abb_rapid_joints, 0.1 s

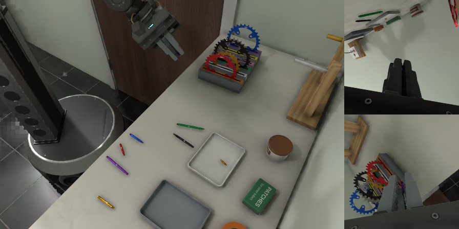R joints 94 39 -112 118 -78 -47 69, 572 -323 146, 62 -23 -75, -78 -26 -57, 13. L joints 40 -14 -55 61 -16 -9 -10, 574 -299 135, 42 -89 -17, 78 25 58, 3. Torso joints 761. Camera 527 -906 594, 3 63 -78, 100 -8 -3
T_ROB_R: MoveAbsJ [94.4,39.3,-112.3,117.8,-77.8,-46.7,69.4], vmax, fine, tool0;
T_ROB_R: g_MoveTo 12.7;
T_ROB_L: MoveAbsJ [39.6,-14.2,-54.9,60.8,-15.7,-8.9,-10.5], vmax, fine, tool0;
T_ROB_L: g_MoveTo 3.1;
Set_torso [760.6];

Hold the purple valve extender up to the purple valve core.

T_ROB_R: MoveAbsJ [97.0,44.0,-115.8,119.5,-72.6,-46.7,63.9], vmax, fine, tool0;
T_ROB_L: MoveAbsJ [39.8,-14.1,-55.9,60.6,-15.0,-8.5,-9.8], vmax, fine, tool0;
T_ROB_L: g_MoveTo 0.1;
Set_torso [762.5];
